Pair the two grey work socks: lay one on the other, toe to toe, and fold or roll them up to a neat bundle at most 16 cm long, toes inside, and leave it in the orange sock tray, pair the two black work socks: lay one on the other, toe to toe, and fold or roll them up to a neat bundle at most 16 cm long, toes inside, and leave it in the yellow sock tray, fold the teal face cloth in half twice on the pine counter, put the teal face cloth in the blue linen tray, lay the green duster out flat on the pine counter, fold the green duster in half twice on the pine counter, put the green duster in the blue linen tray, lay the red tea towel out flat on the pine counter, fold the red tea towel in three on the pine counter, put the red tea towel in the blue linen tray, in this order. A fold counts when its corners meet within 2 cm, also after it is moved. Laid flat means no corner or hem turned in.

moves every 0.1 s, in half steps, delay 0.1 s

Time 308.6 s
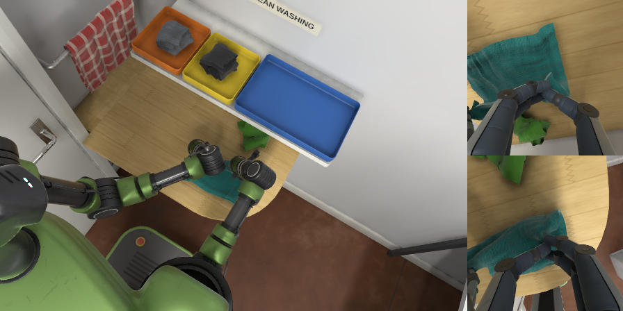C569 R544798345507599512579503438000t500500639i512507645m488501643e511753252 L508798358508598515431494572000t500504640i512500642m488490645e435749305

R481526469493500502500 L481526466493496502500
R481526469493500502500 L480526468493496502500
R483526471495500503500 L480526468492496504500
R481526469493500505500 L481526469492496504500
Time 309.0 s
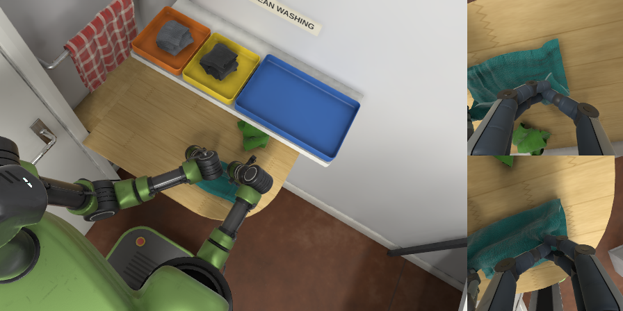C569 R541802340505599509579501438000t500500639i512507645m488501643e509753249 L505802353506599512429496571000t500504640i512500642m488490645e433750303

R483526471493500505500 L483528471492496504500
R483526471i500480489 L481528469493496505500
R483528471495500503500 L481530469493496505500
R481528472493500502500 L481528469492496504500
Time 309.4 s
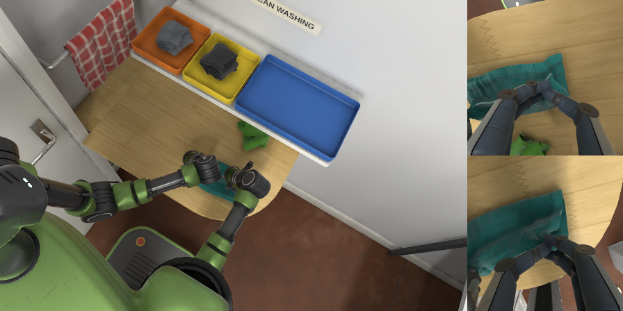C569 R539807335503600506578501438000t500500639i512506645m488501643e507754246 L503807349504600508428497569000t500504640i512500642m488490645e432750302

R483526473493500502500 L483526473493496502500
R485522477495500503500 L485524477493496502500
R488518480496500502500 L488520480
R490514484 L490516484496498502500
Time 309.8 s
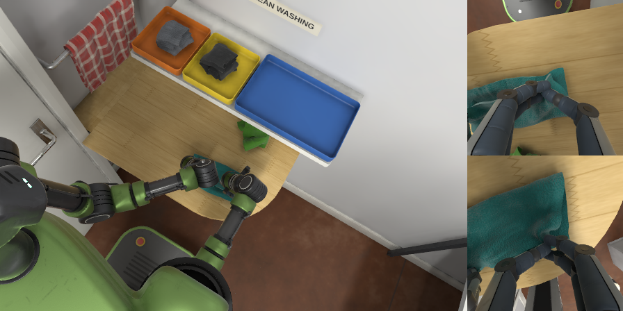C569 R536811332501600503578501438000t500500639i512506645m488501643e506754244 L500811345502600504427499568000t500504640i512500642m488490645e431751302

R493508489497500500500
hold
hold
hold
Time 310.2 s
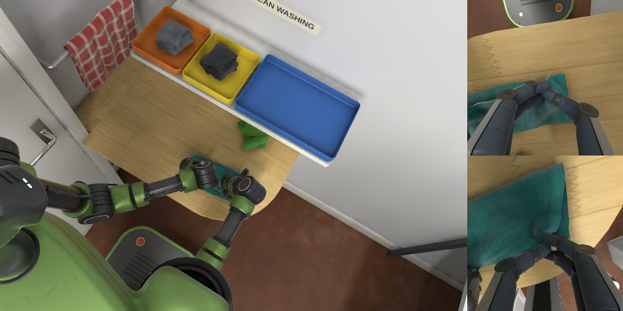C569 R536812330501600501578500438000t500500639i512506645m488501643e506754244 L500812343502600503426499568000t500504640i512500642m488490645e430751301

R498500499502500501500 L498500499
R496502499502498504500 L497502497498500499500
R493504497502498507500 L497506495495500496500
R491508495504498508500 L495510493494498495500
R489510494506498512500 L495512491492498494500
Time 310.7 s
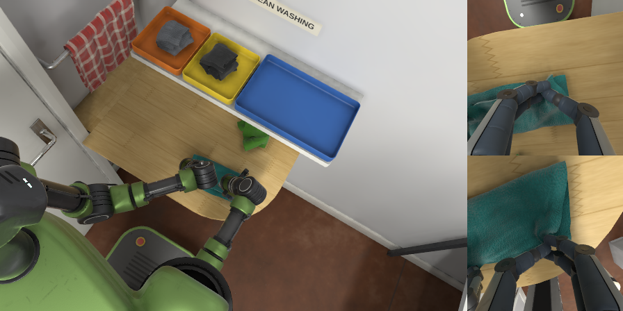C569 R535812330499600502579502438000t500500639i512506645m488501643e506754244 L500813343503600502426501568000t500504640i512500642m488490645e430751301

R488512493507496513500 L495514491492498494500
R488512493507496513500 L495514491492498491500
R488512493506496512500 L495512491494498492500
R489510494 L495510493494498492500
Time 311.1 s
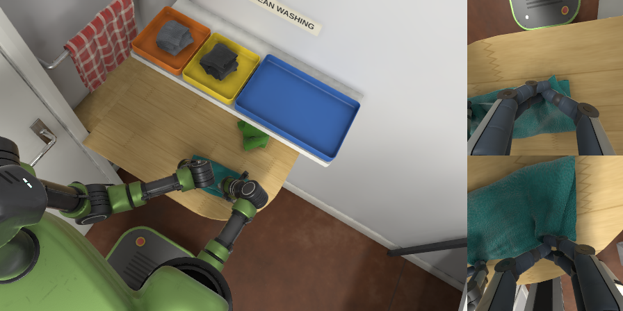C569 R534814330492600505579510440000t500500639i512506645m488501643e506754243 L499815342506600498426506567000t500504640i512500642m488490645e428751301

R492508494502498507500 L495508493i500511494
R497504495t500509495i500487493m500492495 L494506498497500497500t500488494i500505497m500515494
R501502496t500496502i500498498m500503500 Lt500502501i500493502m500503499
R504500495t500483506i500509501m500514503 L494500501t500512505i500485505m500494502
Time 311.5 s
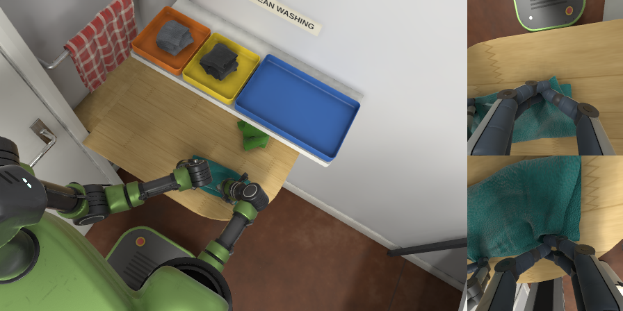C569 R533816329488599507580514441000t500499640i512506645m488503644e506754243 L499816341509599495426510566000t500505641i512498643m488490645e426752301

R505498494t500485506i500508502m500511503 L494498501t500514505i500486504m500493501
R505498494t500479505i500513502m500514502 L494498501t500517505i500488503m500490502
R505498494t500490502i500506501m500507501 L494498501t500507502i500494501m500495501
R507500495t500493500i500508500m500508500 L494500501t500505500i500495500m500495500
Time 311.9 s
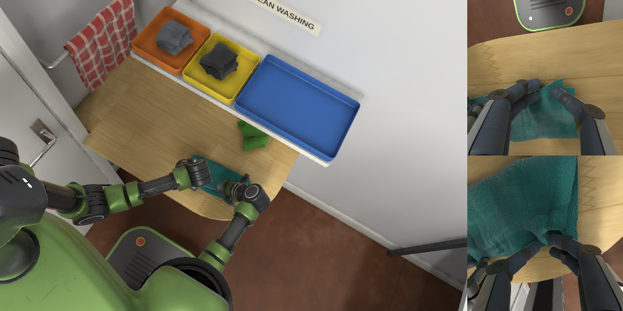C569 R534816328488599507580514441017t500481646i512515646m488515646e506754243 L498816341509599495426510566019t500519646i512484646m488483647e426752301

R507500495 L493500502t500504500i500495500
R507500495t500497499i500508500m500506500 Lt500505500m500496500
R505498494t500497500i500508501m500505501 L493498502t500506500i500496500m500496500
R505498494t500496500i500509500m500505500 Lt500506500i500497500m500496500
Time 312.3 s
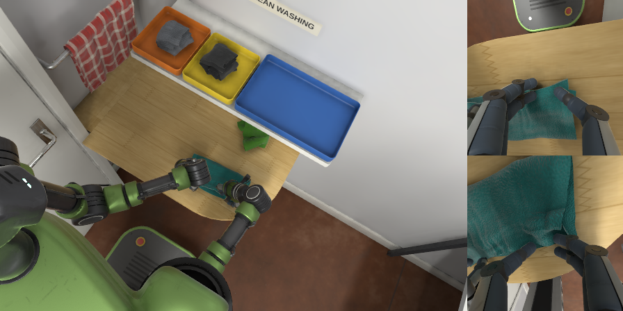C569 R535816327488599507580514441030t500476645i512523646m488523646e506754243 L497816342509599495426510566029t500524646i512478647m488478647e425752301

R505498494t500496500i500509500m500505500 L494498501t500507500i500496500m500496500
R507498495t500496500i500509500m500504500 L494500501m500497500
R507500495t500495500i500509500m500504500 L494500501t500506499i500496500m500496500
R507500495m500504500 L493500502
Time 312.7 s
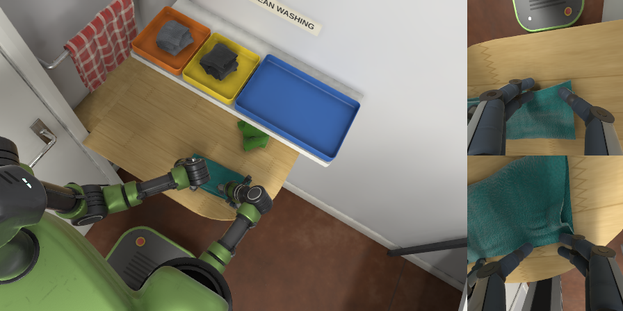C569 R536816327488599507580514441040t500472645i512530646m488527646e506754243 L497816342509599495426510566038t500529645i512475647m488475647e425752301

R505500494
Ri500504501 L494500501
Ri500502501 Lt500499500i500503499m500503499
Lt500492499i500507498m500507498
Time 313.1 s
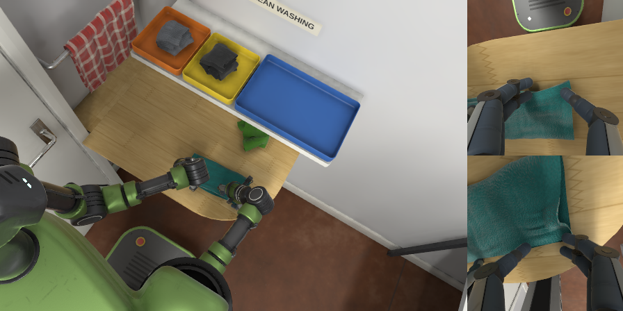C569 R537816326488599507580514441046t500469645i512534646m488531646e506754243 L496816342509599495426510566042t500532644i512473646m488473646e424752301

Ri500500501 Lt500485497i500512497m500512497
Lt500485497i500511498m500511498
Ri500499501 Lt500492499i500507499m500507499
L498498499t500509503i500489502m500490502
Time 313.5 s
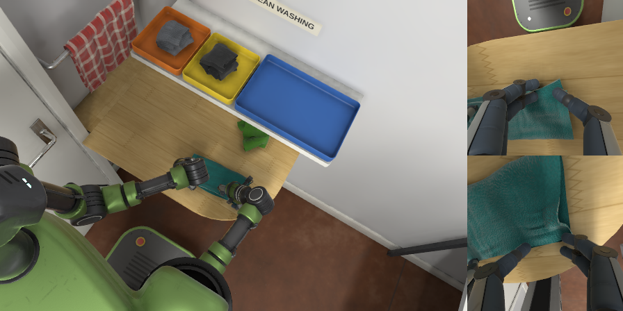C569 R537816326488599507580513441046t500469645i512533647m488531646e506754243 L496816342509599495426510566016t500517642i512485644m488484644e424752301

Ri500499500
Ri500498500 Li500489502m500489502
hold
Ri500498500
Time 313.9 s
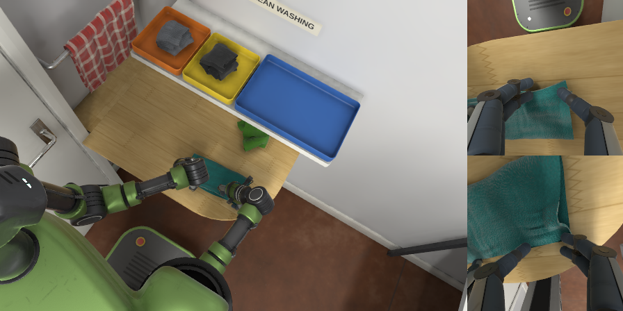C569 R537816326488599507580513441045t500469645i512532647m488531646e506754243 L496816342509599495426510566039t500528645i512472646m488472646e424752301

Ri500498500
R498494499t500492500i500506500m500507500 L497494500
R498484499i500508499 L496484499t500501500
R497474500i500509499m500506500 L493474502500502500500
R497466500501498496500i500507499 L488466506500510500500
R496464505501496493500i500502500 L481462510503518500500
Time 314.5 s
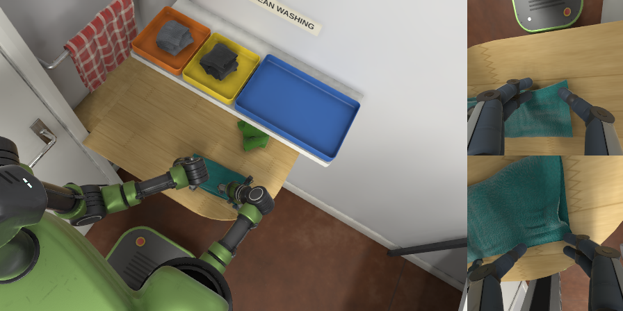C569 R537814326488599507580513441058t500462645i512538646m488537646e506754243 L496815342509599495426510566040t500529645i512472646m488472646e424752300

R494466508500494490500i500499500 L472462519504530501500
R490468512500494490500 L463464527504536501500
R489470517500494487500i500498500 L456468532504540501500
R488474521500494487500 L453470536504542501500
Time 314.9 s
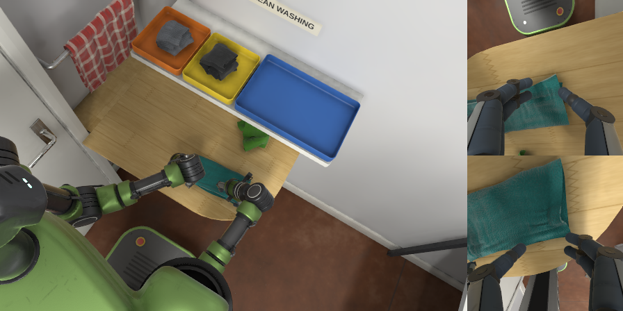C569 R536809327492599507582510443060t500461645i512539646m488537646e505754243 L492809345508600495435509575040t500529645i512472646m488472646e420753299

R485478524500494484500 L450474539506542499500
R483482525500494487500 L450476539506542499500
R481482526500492487500 L450478539507542501500
R481484526 L454478537506542502500
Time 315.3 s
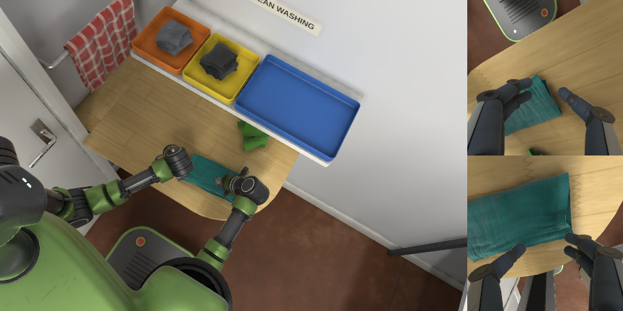C569 R535805331499600506584504446060t500461645i512538646m488538646e506754243 L485805351507600496453507588040t500529645i512472646m488472646e413754297

R480486525499494494500 L457480534506542502500
R480486525497494497500 L459480534505542504500
R478488524 L461480532505540504500
R476486527497494500500 L462480534505540504500
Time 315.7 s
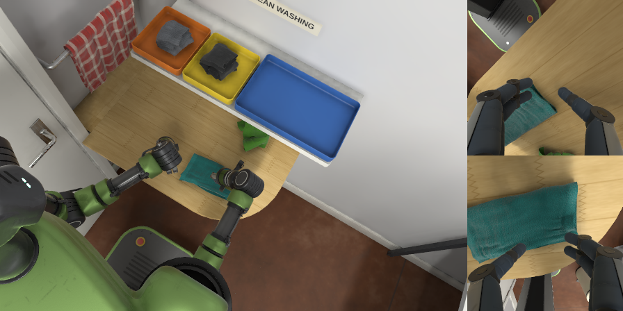C569 R532803335503600506586500449060t500461645i512538646m488538646e506754246 L478802357505600497475504597040t500529645i512472646m488472646e408754294

R473488527 L464482532503542503500
R472488529499496502500 L464484532503542503500
R469490529499496502500 L464484532506542502500
R469492529499496502500 L465486531506540502500
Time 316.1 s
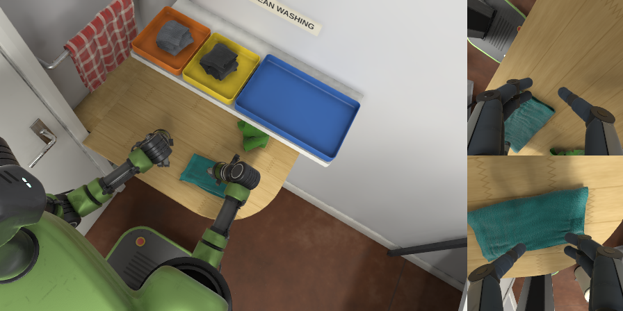C569 R527801340503600504587500451060t500461645i512538646m488538646e508753250 L472799363502600498499502600040t500529645i512472646m488472646e404754291

R470494527499496502500 L469488529506538502500
R473496524499496502500 L475490524503532503500
R478496518 L480494518503526503500
R484496513500498500500 L487494513502518501500
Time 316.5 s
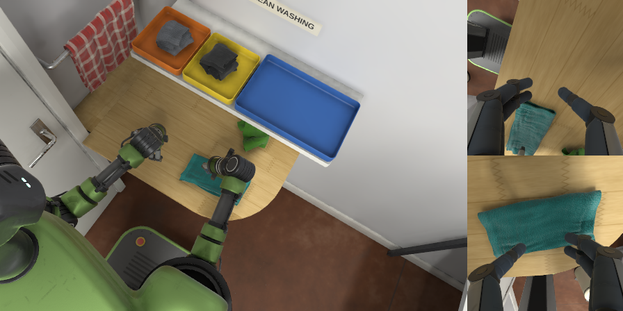C569 R523801344502600503588500453060t500461645i512538646m488538646e508753253 L467797367501600500517500598040t500529645i512472646m488472646e403754290

R491498505500498500500 L492498506
L495498503
hold
hold
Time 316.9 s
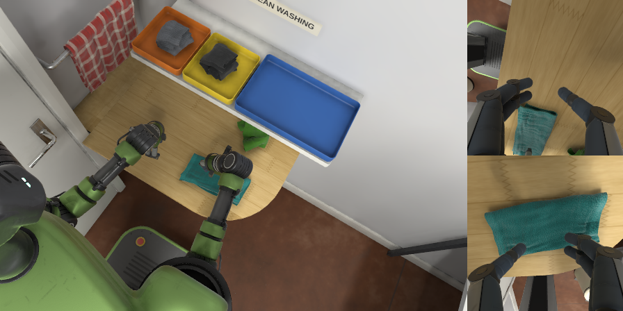C569 R522800345502600503589500454060t500461645i512538646m488538646e508753254 L466797369500600500525500597040t500529645i512472646m488472646e403754289

hold
L504502495498502496500t500508500i500492500m500492500
L508506491496502492500t500515500i500485500m500485500
L513512487494504485500
L520516482491506480500i500491500
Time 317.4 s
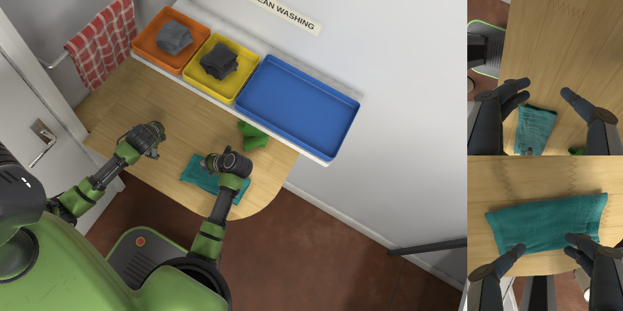C569 R521800345502600503589500454060t500461645i512538646m488538646e508753254 L466797368502600499526500597059t500539645i512463647m488463647e402754288

L525522479490510474500
L529526474487510471500
L530528473485512467500
L533530472484512466500
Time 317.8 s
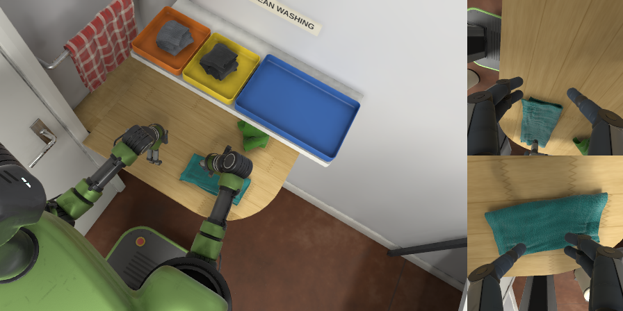C569 R521800345502600503589500454060t500461645i512538646m488538646e508753254 L471801365515599493531502595069t500544645i512457647m488458646e401754286

L533530472485512465500
L533530472485512465500
L529528474487510469500
L526524477487508471500
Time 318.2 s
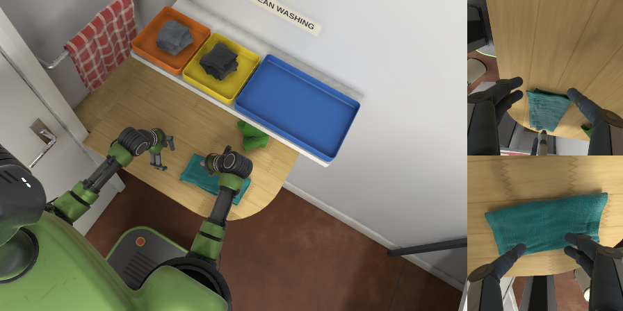C569 R521800345502600503589500454060t500461645i512538646m488538646e508753254 L476805361530594484537504593069t500544645i512457647m488457646e400753285

L522520482490508477500
L517516485492506481500
hold
L505504494
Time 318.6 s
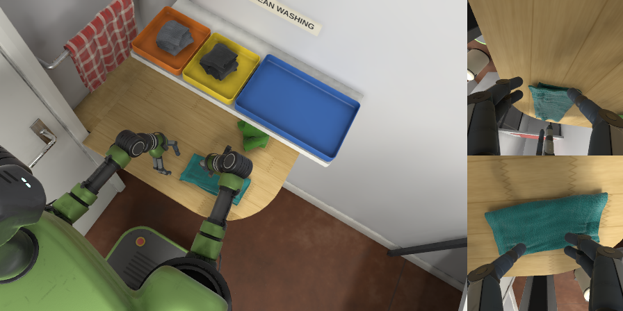C569 R521800345502600503589500454060t500461645i512538646m488538646e508753254 L480809358542587476542504591069t500544645i512457647m488457646e400753284

hold
hold
hold
R499506502 L493498499t500504500i500496500m500496500
R497512503 L486496501t500510500i500490500m500490500
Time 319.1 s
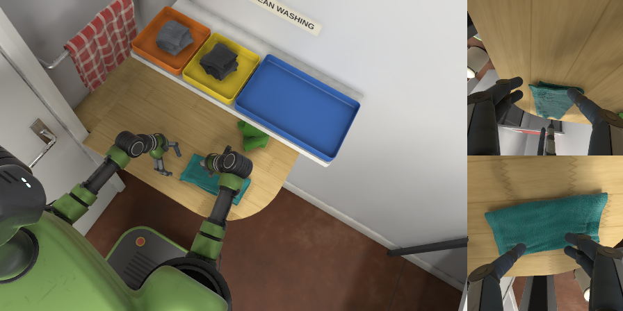C569 R521801345502600503589500454060t500461645i512538646m488538646e508753254 L480809357544587476542504591071t500545645i512457647m488457646e400753284

R495524506497498500500 L476494504m500490500
R494530508497496500500 L467490506502500501500
R491538511497494500500 L457490509502500504500i500497500
R493542512497494500500 L455488507
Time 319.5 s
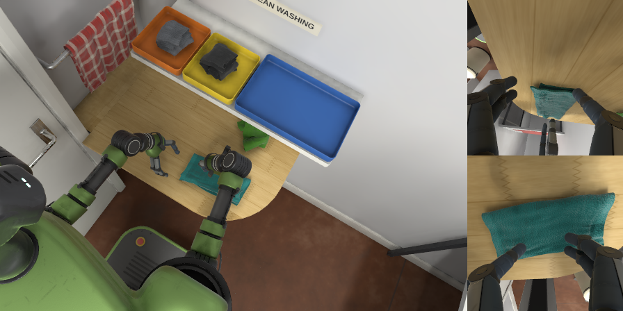C569 R521805347502600502590499456060t500461645i512538646m488538646e509752256 L476808358543587476542504591089t500553645i512448647m488447646e400753282

R493544512497494500500 L465492505
R495540509 L480494502
R496528505
R499514502500498500500
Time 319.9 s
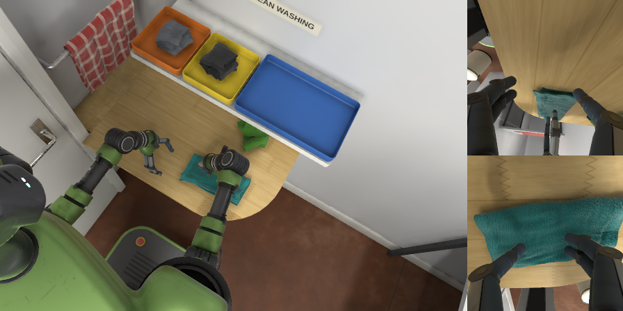C569 R520811348501600500591499458060t500461645i512538646m488538646e509752258 L472807359542587476542504591089t500554645i512447647m488447646e400753280

hold
hold
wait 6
Rt500502500i500498500m500498500
Rt500508499i500494500m500494500
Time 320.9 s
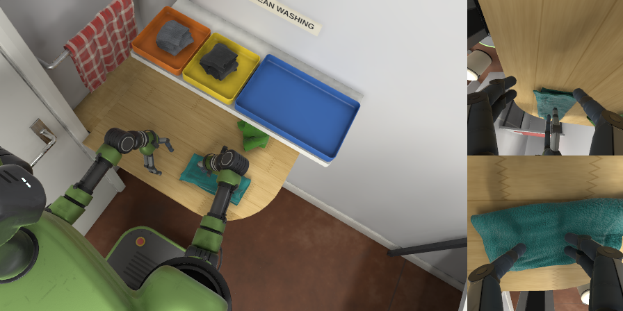C569 R520812349501600500591499458059t500461645i512538646m488537646e509752259 L472807359542588476542504591089t500554645i512447647m488447646e400753280

Rt500503500i500498500m500497500
Rt500509498i500492499m500492499
Rt500500501i500499500m500499500
Rt500499501
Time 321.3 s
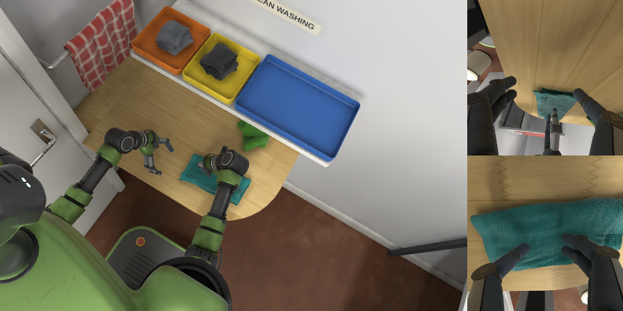C569 R520812349501600500591499458047t500468644i512533646m488532646e509752259 L472807359542588476542504591089t500554645i512447647m488447646e400753280

Rt500500501i500500501m500500501
Rt500505499i500497500m500496500
Rt500501500i500499500m500499500
Rt500509498i500493499m500493499
Rt500500501i500498500m500499500
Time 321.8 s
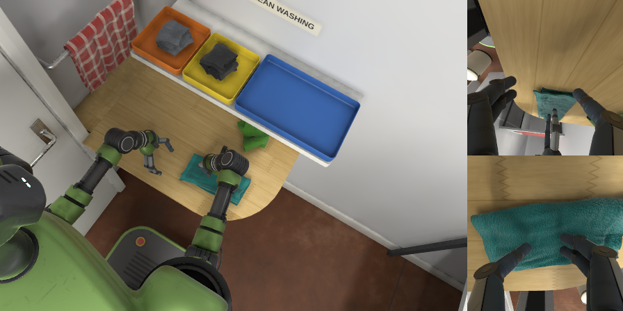C569 R520812349501600500591499458042t500470645i512531646m488529646e509752259 L472807359542588476542504591089t500554645i512447647m488447646e400753280

Rt500505499i500496499m500495499
Rt500499501i500498501m500499501
Rt500504500i500498500m500497500
Rt500501501i500499501
Rt500505499i500496499m500496499
Rt500512497i500490498m500490498
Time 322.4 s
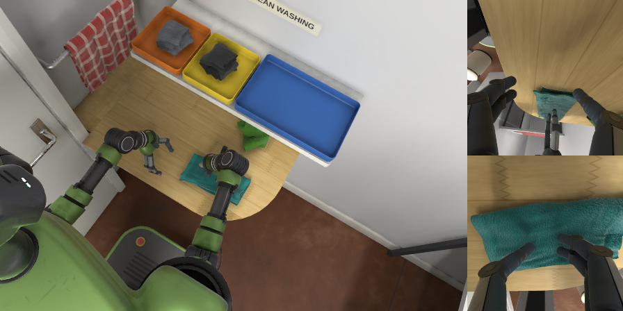C569 R520812349501600500591499458033t500475645i512526646m488524646e509752259 L472807359542588476542504591089t500554645i512447647m488447646e400753280

Rt500499500i500498500m500500501
Rt500499501m500501501
Rt500495502i500501501m500502501
Rt500500501m500499500
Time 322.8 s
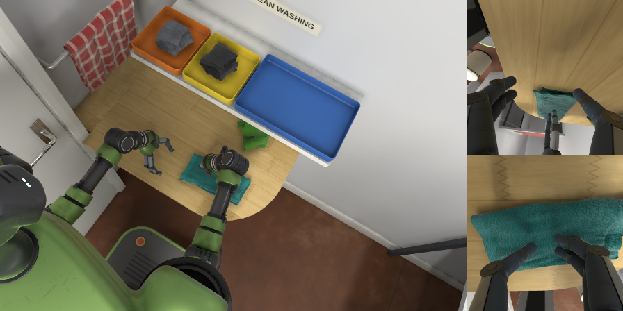C569 R520812349501600500591499458028t500477645i512523646m488522647e509752259 L472807359542588476542504591089t500554645i512447647m488447646e400753280

Rt500508498i500494499m500493498
Rt500502500i500499500m500498500
Rt500509497i500493498m500493498
Rt500500501i500499501m500499501
Rt500503500i500498500m500498500
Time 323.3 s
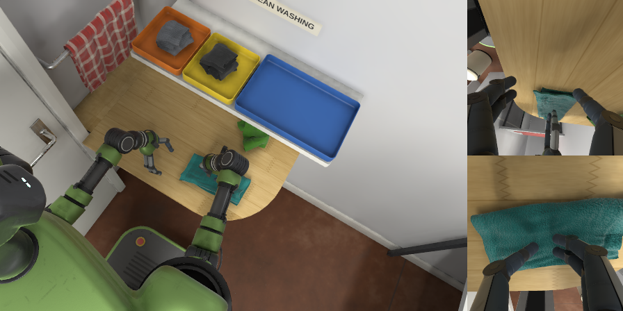C569 R520812349501600500591499458017t500484644i512518645m488517645e509752259 L472807359542588476542504591089t500554645i512447647m488447646e400753280

Rt500509497i500493498m500493498
Rt500498501i500500501m500501501
Rt500498501i500501501m500501501
Rt500501500i500499500m500499500
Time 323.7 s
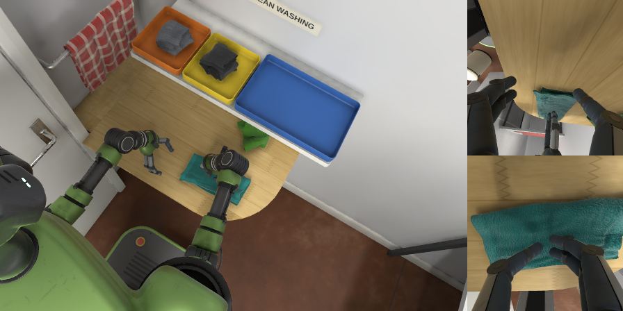C569 R520812349501600500591499458012t500486644i512515646m488514646e509752259 L472807359542588476542504591089t500554645i512447647m488447646e400753280

Rt500503501i500496501m500496501
hold
Rt500502502i500496501m500497501
Rt500504501i500494500m500495500
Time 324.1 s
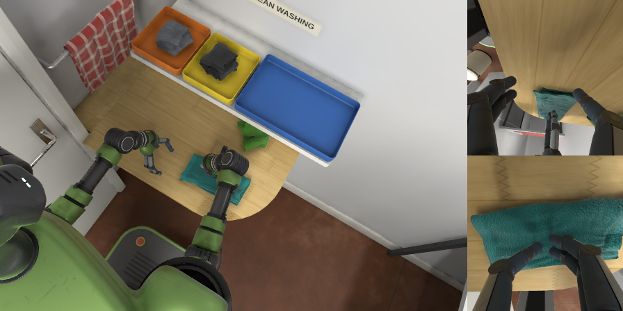C569 R520812349501600500591499458008t500487645i512513647m488512647e509752259 L472807359542588476542504591089t500554645i512447647m488447646e400753280

Rt500505500i500494500m500494500
Rt500506500i500494500m500494500
Rt500505498i500496498m500496498
Rt500515492i500488494m500488494
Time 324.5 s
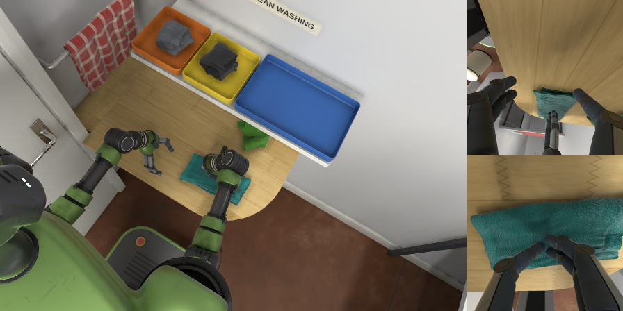C569 R520812349501600500591499458000t500493646i512507647m488506647e509752259 L472807359542588476542504591089t500554645i512447647m488447646e400753280

Rt500524485i500481490m500481490
Rt500525484i500480489m500480489
Rt500517490i500486493m500486493
Rt500510495i500492496m500492496
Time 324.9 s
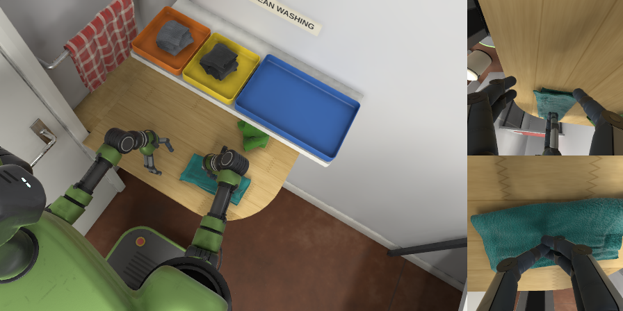C569 R520812349501600500591499458000t500500642i512502644m488502645e509752259 L472807359542588476542504591089t500554645i512447647m488447646e400753280

Rt500503499i500497499m500497499
Rt500497501i500502501m500502501
Rt500497501
Rm500501500
Ri500501500m500501500
Rt500499500
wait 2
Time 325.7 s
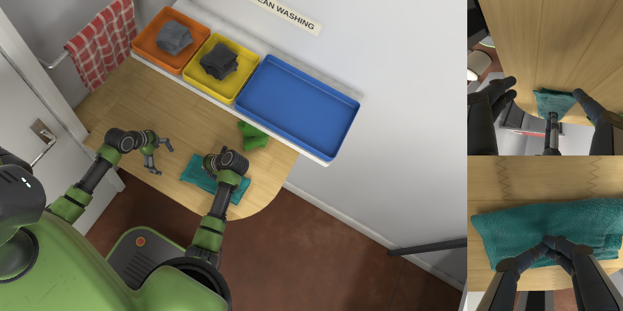C569 R520812349501600500591499458000t500497643i512505645m488504646e509752259 L472807359542588476542504591089t500554645i512447647m488447646e400753280

R501500498497500500500t500495501i500504501m500504501 L496498499500498503500
R501502498497498500500t500482503i500516503m500517503 L493498499500496503500
Rt500471502i500525502m500525502 L487498503499494504500
R498502499t500469500i500530500m500530500 L483498505499492504500
R498502499t500479499 L477496507498490506500
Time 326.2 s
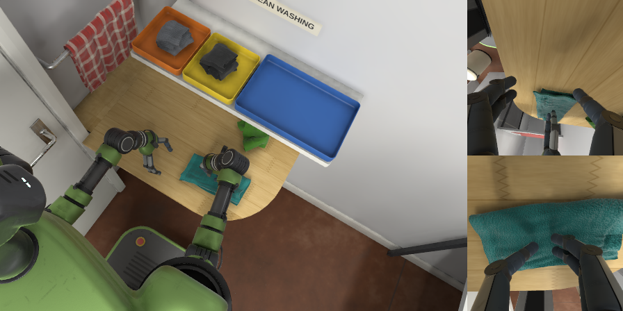C569 R520812349501600499591499459029t500476646i512522648m488522648e509752259 L471807360541588477540505591089t500554645i512447647m488447646e400753280

R498502499 L474496507497488507500
R500504500 L471494507498486509500
Ri500501500m500501500 L471496507498486509500
Rt500500501 L470496509498486509500
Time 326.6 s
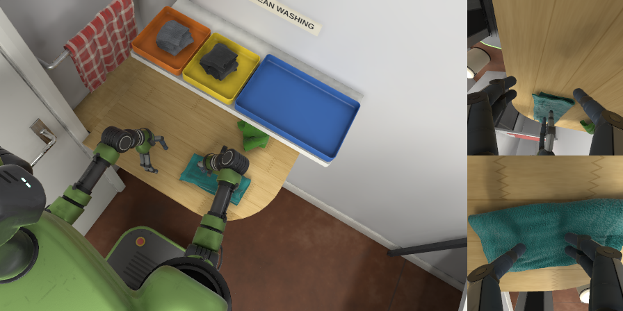C569 R520813349501600499591499459061t500460645i512539647m488539647e510752260 L466807361539590479533508594089t500554645i512447647m488447646e400753279

R500502497 L470496509498486509500
R500502497 L470496509498486509500
R500504497 L469496506498486509500
L468496508498486509500
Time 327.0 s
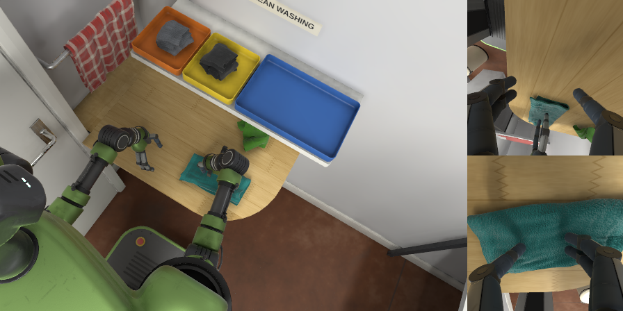C569 R520814349501600499591499459061t500460646i512538647m488539647e510752260 L461806363537591480525511596089t500554645i512447647m488447646e400753278

R500502500 L470496509498486509500
R500502500 L472496509498488509500
R500502500 L475496505497490507500
R498504499 L481496505498492506500
